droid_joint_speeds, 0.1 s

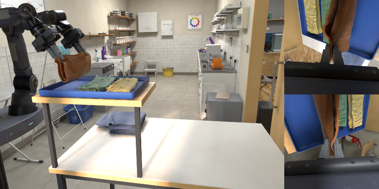R joints -26 17 10 76 -37 71 -55, 525 -90 1316, 54 2 -84, 84 3 54, 10. L joints -78 32 -74 77 4 62 -80, 534 104 1317, 57 2 -82, -82 -3 -57, 8. Torso joints 588. Base. Camera 1111 -933 1415, -25 93 -27, 97 26 -3

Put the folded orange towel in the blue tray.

[0.08, -0.06, -0.06, 0.35, -0.16, -0.52, 0.16, 0.92, -0.04, 0.01, 0.00, 0.38, -0.03, -0.69, 0.01, 0.95, 0.000, 0.000, 0.000, 0.00]
